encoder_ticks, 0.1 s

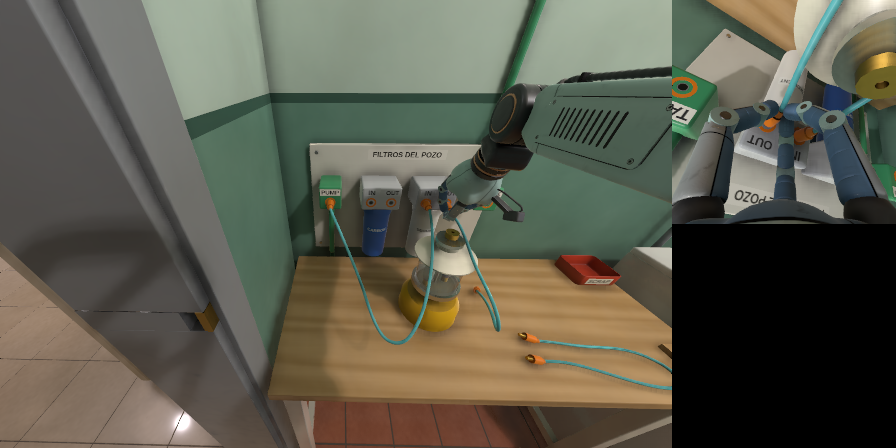R joints 6 -2 82 5 57 -97, 568 -36 252, 48 0 -87, -1 100 0, 7, tips 0 -15 146, 6 4 145, -8 8 147. Torso joints 21. Base. Camera 109 213 523, 82 3 -57, 4 -100 0
2115,2027,2984,2104,2695,939,7,0,-15,146,6,4,145,-8,8,147,21,0,0,2048

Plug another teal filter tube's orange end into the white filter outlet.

2116,2034,2972,2106,2696,936,0,0,-4,141,-1,-3,140,-4,-3,143,21,0,0,2048
